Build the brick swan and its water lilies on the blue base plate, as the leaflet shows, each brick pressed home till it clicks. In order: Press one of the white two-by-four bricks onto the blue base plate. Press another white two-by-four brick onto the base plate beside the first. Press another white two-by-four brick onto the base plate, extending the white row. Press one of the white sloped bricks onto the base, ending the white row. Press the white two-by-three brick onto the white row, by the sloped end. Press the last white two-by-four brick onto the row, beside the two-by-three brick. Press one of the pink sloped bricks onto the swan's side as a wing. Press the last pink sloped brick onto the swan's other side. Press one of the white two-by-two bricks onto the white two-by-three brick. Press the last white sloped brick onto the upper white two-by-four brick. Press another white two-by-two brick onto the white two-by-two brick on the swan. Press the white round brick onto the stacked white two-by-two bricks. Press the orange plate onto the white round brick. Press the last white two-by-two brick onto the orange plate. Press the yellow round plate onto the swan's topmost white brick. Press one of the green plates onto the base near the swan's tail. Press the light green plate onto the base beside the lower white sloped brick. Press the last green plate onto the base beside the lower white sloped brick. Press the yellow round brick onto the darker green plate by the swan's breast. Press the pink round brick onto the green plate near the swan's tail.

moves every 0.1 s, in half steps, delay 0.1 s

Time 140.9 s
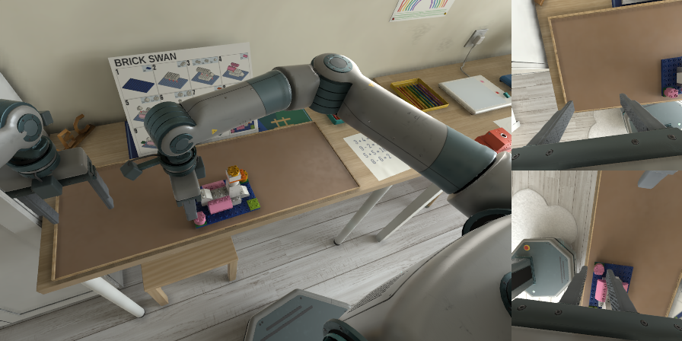C553 R471648328500600500463500593041e545584367 L415644320500600501593500538100e415566232

R492452487501500498540
R496478492500500500540
R499496497500500500518
hold
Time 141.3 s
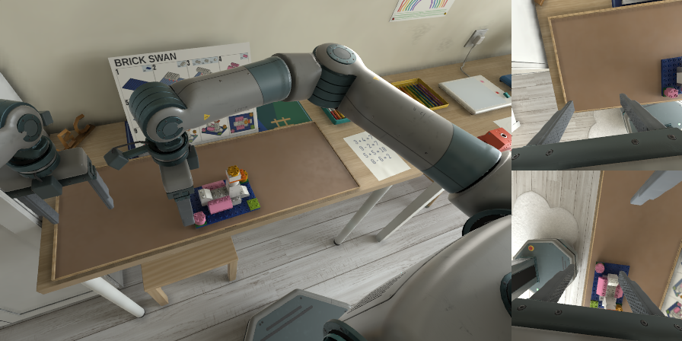C553 R470640326500600500463500593100e543578364 L415644320500600501593500538100e415566232

hold
hold
hold
hold
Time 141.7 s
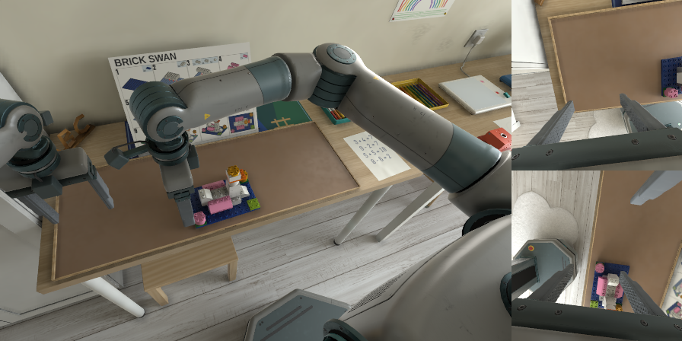C553 R470640326500600500463500593099e543578364 L415644320500600501593500538100e415566232

hold
hold
hold
hold
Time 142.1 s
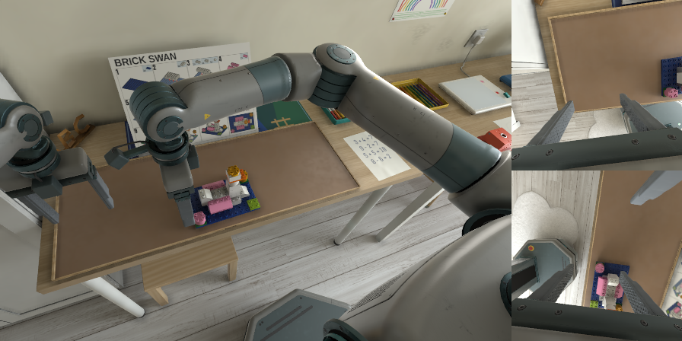C553 R470640326500600500463500593099e543578364 L415644320500600501593500538100e415566232

done
